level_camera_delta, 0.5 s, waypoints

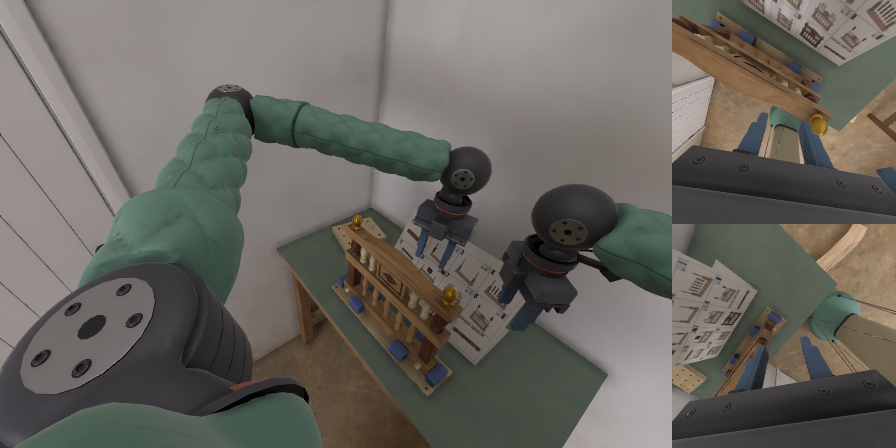R 313 430 296, 0 100 -1, -7 -1 -100, 46. L 213 445 447, -10 99 -6, 78 4 -63, 44. Base. Camera 838, 0 62 79, 100 1 0

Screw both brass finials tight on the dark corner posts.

R447508574500422500500 L436477590510425498500
